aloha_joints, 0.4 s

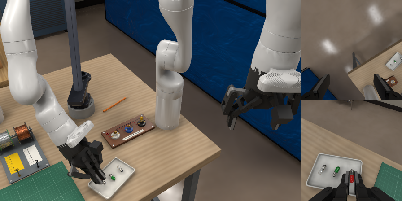R joints 69 40 21 126 42 -25 142, 342 109 55, 25 50 -83, 89 -45 0, 9. L joints 21 12 55 93 -10 80 -145, 409 475 330, 0 0 -100, 0 -100 0, 85. Camera 842 243 748, -77 2 -64, 1 100 2
[0.367, 0.217, 0.957, 1.626, -0.180, 1.392, -2.531, 1.00, 1.208, 0.700, 0.362, 2.195, 0.735, -0.437, 2.474, 0.11]

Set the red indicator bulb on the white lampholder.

[0.368, 0.217, 0.957, 1.626, -0.179, 1.392, -2.531, 1.00, 1.185, 0.643, 0.322, 2.183, 0.788, -0.362, 2.431, 0.07]
